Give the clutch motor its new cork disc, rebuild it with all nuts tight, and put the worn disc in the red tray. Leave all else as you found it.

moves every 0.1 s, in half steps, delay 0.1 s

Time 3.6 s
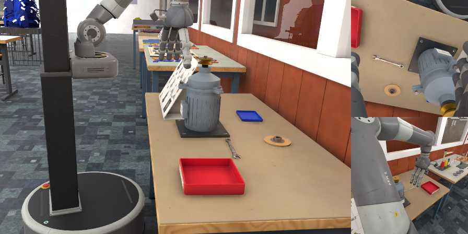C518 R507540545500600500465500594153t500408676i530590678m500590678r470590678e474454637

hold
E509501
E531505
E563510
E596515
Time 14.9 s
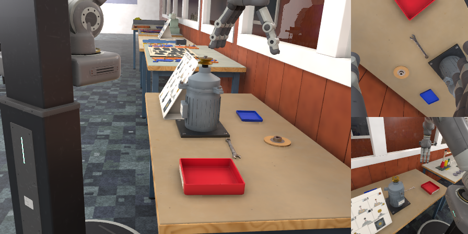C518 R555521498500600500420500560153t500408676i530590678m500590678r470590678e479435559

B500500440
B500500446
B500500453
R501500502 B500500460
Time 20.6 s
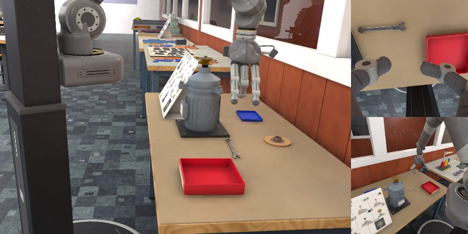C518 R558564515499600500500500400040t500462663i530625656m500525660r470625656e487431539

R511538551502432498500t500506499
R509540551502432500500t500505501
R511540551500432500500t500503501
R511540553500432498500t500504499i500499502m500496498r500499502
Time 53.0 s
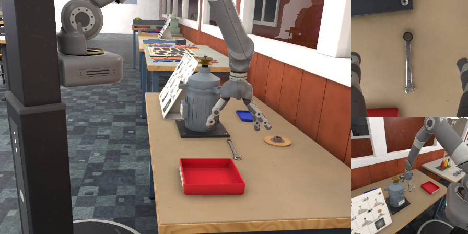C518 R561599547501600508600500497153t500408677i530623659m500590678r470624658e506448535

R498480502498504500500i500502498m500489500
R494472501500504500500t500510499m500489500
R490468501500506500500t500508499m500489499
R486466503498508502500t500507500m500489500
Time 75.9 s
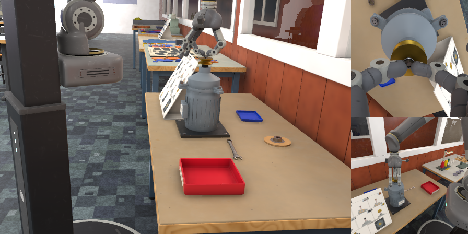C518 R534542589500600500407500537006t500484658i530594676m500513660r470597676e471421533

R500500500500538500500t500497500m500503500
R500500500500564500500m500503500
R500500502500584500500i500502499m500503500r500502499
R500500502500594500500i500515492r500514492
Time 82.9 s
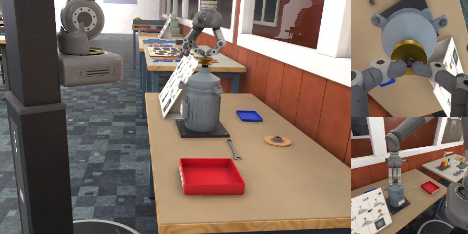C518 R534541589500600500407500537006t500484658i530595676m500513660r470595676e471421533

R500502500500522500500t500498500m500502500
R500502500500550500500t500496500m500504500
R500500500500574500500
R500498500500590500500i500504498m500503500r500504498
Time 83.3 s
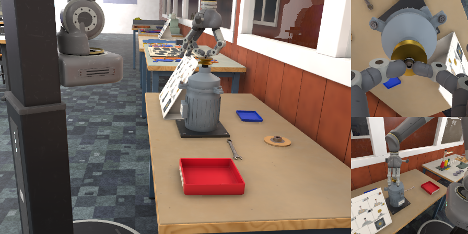C518 R535541589500600500418500558010t500482658i530595676m500515660r470595676e470421534

R502500500500598500500t500499500i500516491r500516492
R502500500500600500500i500517491r500517491
R500500500500598500500i500516490r500516490
R500498500500598500500i500515489r500514490
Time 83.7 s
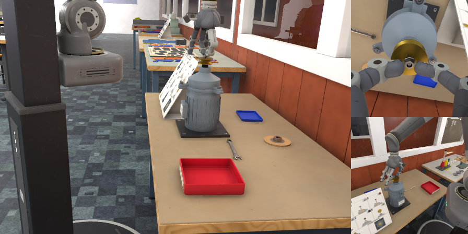C518 R535541589500600500470500596014t500480658i530607670m500517660r470607670e469420536

R500500500500598500500i500512490r500513490
R500500500502598500500i500510492r500510492
R500500500502600502500
R500500498500600502500
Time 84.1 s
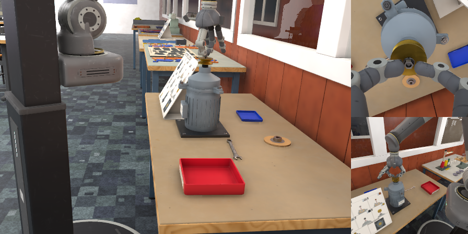C518 R535541589500600501553499585014t500480658i530623658m500517660r470623659e467420539

R500500498500598500500
R500500500500598500500
R500500500500598500500
R500500500500598500500
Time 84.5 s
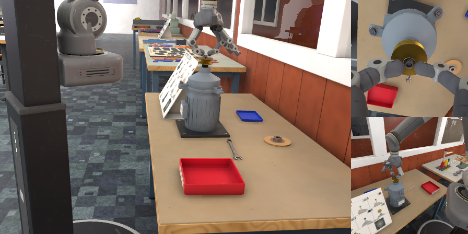C518 R535541589500600501597500523014t500480658i530625657m500517660r470624657e465420542

R500500500500598500500
R500500498500598500500
R500500500500598500500
R498500500500598502500
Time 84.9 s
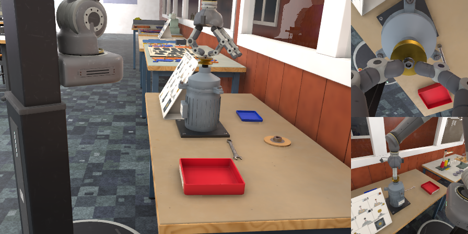C518 R535541588500600501586500450014t500480658i530625657m500517660r470624657e463421545

R498500500500598502500
R500500500500598500500
R500500500500598500500
R500500498500598500500
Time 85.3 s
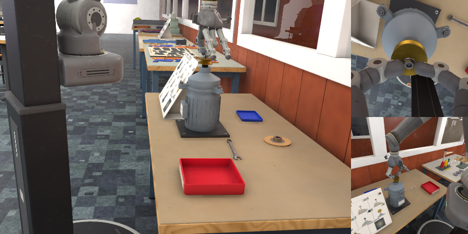C518 R535541589500600501527501404014t500480658i530625657m500517660r470624657e461421548

R500500500500598500500
R498500500500598500500e484506525
R498500500500598500500
R498500502500594500500
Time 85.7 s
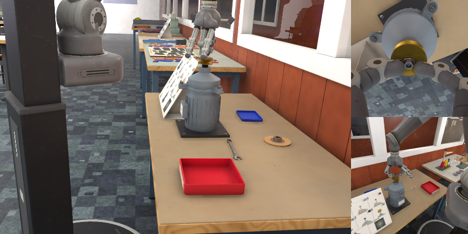C518 R535541588500600501453501412014t500480658i530625657m500517660r470624657e458422552

R500500500500560502500
R502500498498522500500
hold
R500500500500498500500
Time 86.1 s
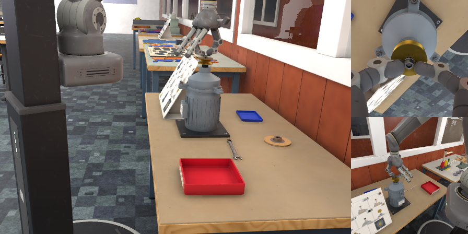C518 R535541588500600500424500435014t500480658i530625657m500517660r470624657e455423555

hold
R500500500
Rt500504500m500496500
Rt500505500m500494500
Rt500505500
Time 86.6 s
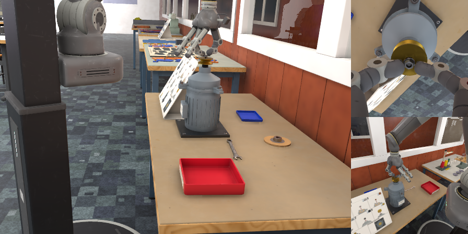C518 R535541589500600500424500435013t500481658i530625657m500517660r470624657e455423555

Rt500505500m500494500
Rt500500499m500498499
Rt500501498i500497502m500495497r500498501
R500502500500498500500t500502497i500493506m500494496r500495504
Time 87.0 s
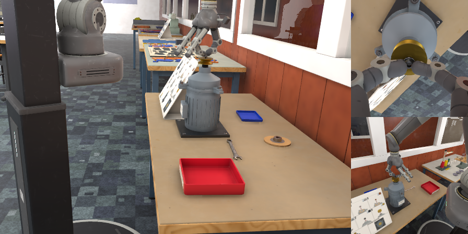C518 R535541589500600501424500435006t500484659i530625657m500513661r470624657e455423555

R500500500500476500500t500503498i500493506m500494497r500493506
R502500500500450500500t500504498i500493505r500493506
R502500500500426500500i500492506m500493497r500492506
R502500500500410500500t500505497i500492506m500492496r500492506
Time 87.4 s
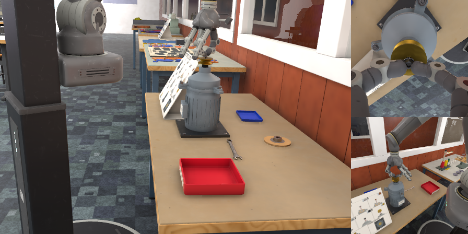C518 R535541588500600500444500417006t500484658i530616664m500513660r470617663e456422554

R502500500500402500500i500492505m500491496r500492505
R500500500500400500500t500506497i500492505m500491495r500492505
R500500500500402500500i500492505m500490495r500492505
R500500500500402500500i500492505r500492505
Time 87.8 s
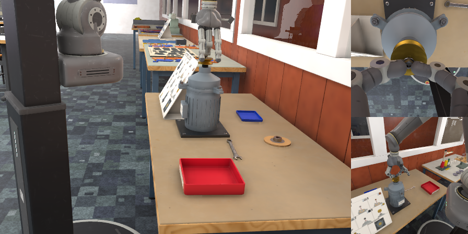C518 R535541588500600500517500401006t500484658i530607670m500512660r470607670e459421550

R500500500502400500500i500492505r500492504
R500500500502402500500
R500500500500402498500
R500500500500400498500r500496502
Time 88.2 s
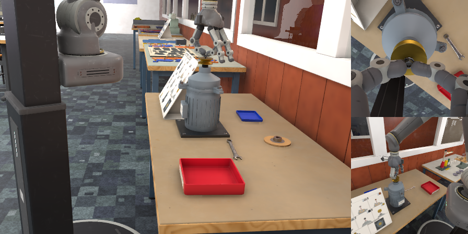C518 R535541589500600501580501440006t500484658i530599675m500512660r470599675e462421546

R500500500500400500500
R500500500500402500500
R500500500500402500500
R500500500500402500500
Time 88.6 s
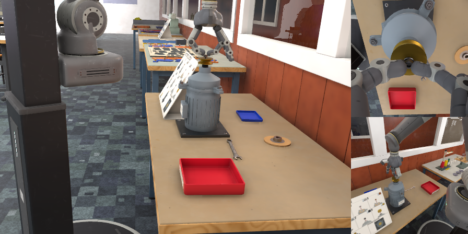C518 R535541589500600501599500513006t500484658i530598676m500513661r470595676e464420543

R500500500500402500500
R500500500500400500500
R500500500500400500500
R500500500500402500500
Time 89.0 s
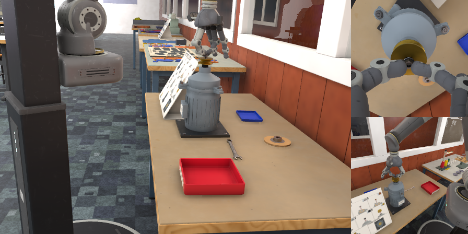C518 R535541589500600500562500579006t500484658i530598676m500513661r470595676e466420540

R500500498500402500500
R500500498500402500500
R500500498500400500500
R500500498502400500500
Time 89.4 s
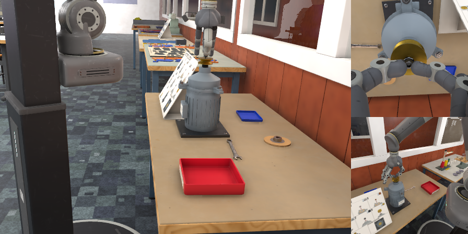C518 R535541589500600500500500600006t500484658i530598676m500513661r470595676e468420538

R500500498502402500500
R500500498500402498500
R500500498500402498500
R500500498500406500500t500505497m500492496
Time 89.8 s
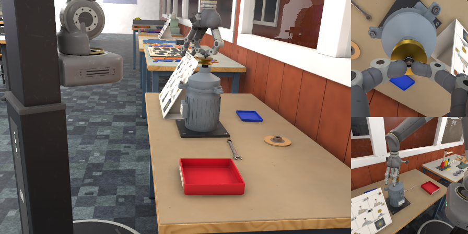C518 R534541589500600501423500564006t500484658i530598676m500513661r470595676e469420534

R500500498498442500500t500502499m500497499
R500500500498484500500t500499500m500501500
R500502500500524500500t500498500m500502500
R500502500500552500500t500496500m500504500
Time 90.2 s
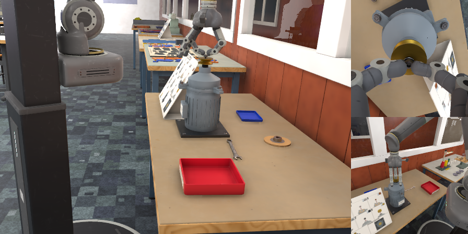C518 R534541589500600500407500537006t500484658i530598676m500513661r470595676e471421533

R500500500500576500500m500504500
R500500502500594500500i500502499m500504500r500502499
R500500502500600500500t500499500i500514492m500502500r500515492
R500500502500598500500i500516490r500517491
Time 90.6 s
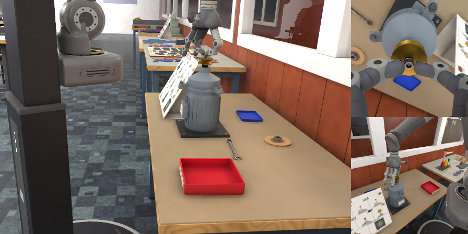C518 R535541589500600500446500584014t500480658i530599675m500517661r470596676e469420535

R500498500500562500500i500514491r500516490
R500498500502522500500t500501500i500511492m500499500r500514490
R500500500i500512491r500512491
Ri500509492r500510492
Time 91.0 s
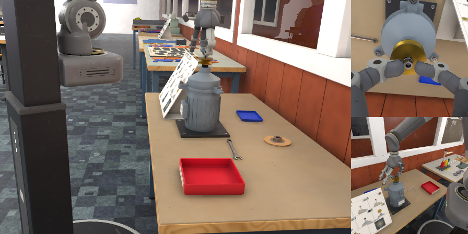C518 R535541589500600501482499598014t500480658i530617664m500517661r470616664e468420537

Ri500506495r500506495
Ri500504496
R500500498t500505500i500504496m500494500r500502498
hold
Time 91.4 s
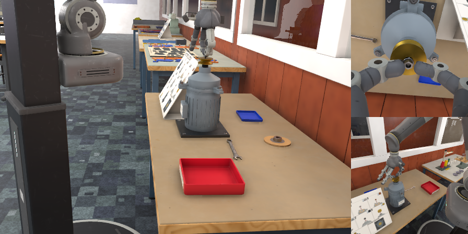C518 R535541589500600501481499598013t500481658i530622660m500517661r470624657e468420536

Rt500505499m500494499
Rt500500499m500498499
Rt500502498i500503497m500495497r500501499
Ri500499500m500494496r500498501
